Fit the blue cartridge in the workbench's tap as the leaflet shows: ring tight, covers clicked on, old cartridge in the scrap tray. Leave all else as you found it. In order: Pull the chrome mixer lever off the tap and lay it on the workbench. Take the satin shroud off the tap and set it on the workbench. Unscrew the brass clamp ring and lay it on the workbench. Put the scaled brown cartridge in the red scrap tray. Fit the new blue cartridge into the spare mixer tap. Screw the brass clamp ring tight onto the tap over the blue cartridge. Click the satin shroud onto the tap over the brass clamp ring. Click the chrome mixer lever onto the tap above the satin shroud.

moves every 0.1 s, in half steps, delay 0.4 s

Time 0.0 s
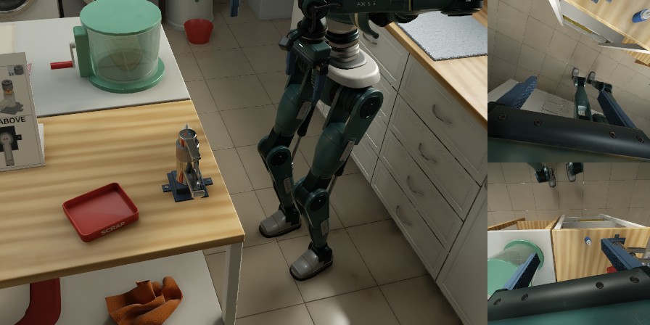C542 R503666595500600499547499412110e488625667 L554689537501600501452500588110e626618523

hold
B501501500
B502503501
B504507501
B506511501
B508515502
B510518503
B512521503
B514524503
B516527504
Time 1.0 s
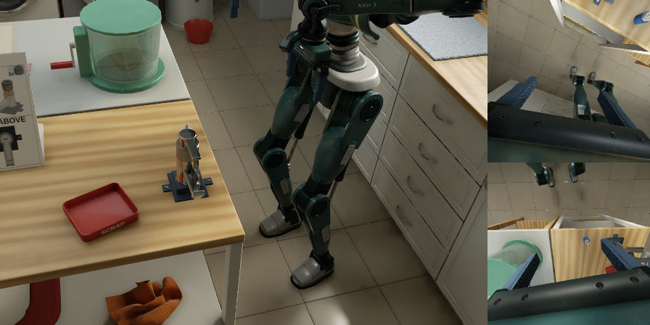C542 R503666592500600499547499412110e488625664 L555689534501600500452500588110e627618521

B517530505
B518532505
B519534505
B520535505
B521537505
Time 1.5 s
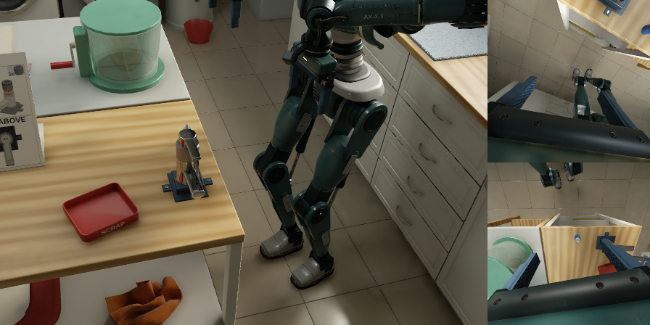C542 R503666577500600499549499413110e487625649 L556689520501600500451500587110e628618507

B522539506
B523539506
B523540506
B523540506
B522540506
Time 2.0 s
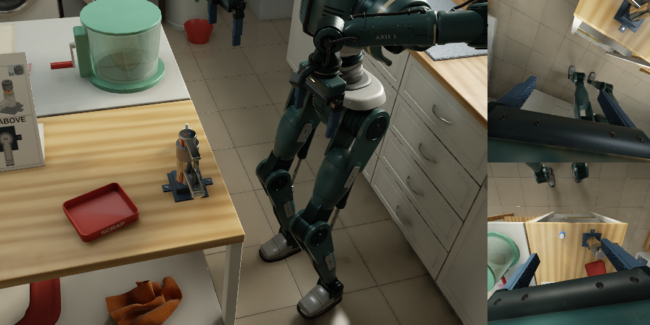C542 R504666554500600499550499413110e487625626 L558689499501600501449500586110e630618487

B522539505
B522539505
B521537506
B521536506
B520534505
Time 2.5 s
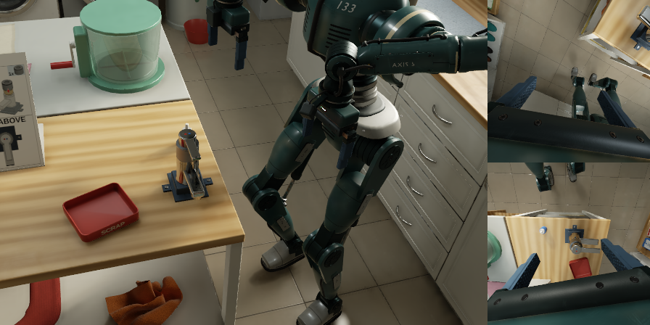C542 R506666528500600499552499415110e487625600 L561689473501600501447500585110e633618464

B518532504
B517530504
B516528504
B514525504
B512522503
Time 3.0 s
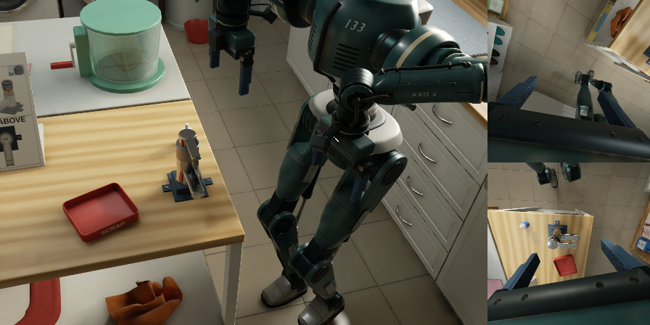C542 R508666503500600500554500416110e488625575 L564689450501600501446500584110e637618442

B510518503
B508514502
B507511502
B505508501
B503504501
